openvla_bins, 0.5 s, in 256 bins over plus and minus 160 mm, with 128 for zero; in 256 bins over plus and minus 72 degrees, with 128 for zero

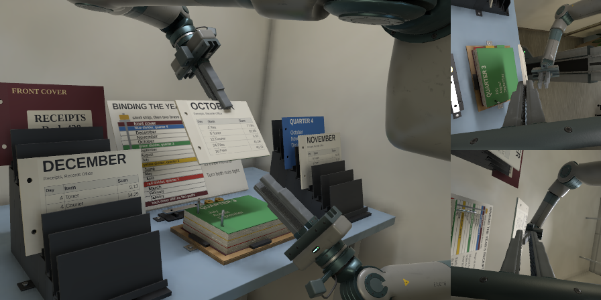R 77 68 752, -66 -70 28, 46 -67 -58, 14. L -4 -102 882, 49 85 -18, 57 -47 -67, 4. Base. Camera 383, 10 -97 -21

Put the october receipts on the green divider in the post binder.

113 112 134 128 128 128 28 163 152 131 114 130 115 0 128 128 128
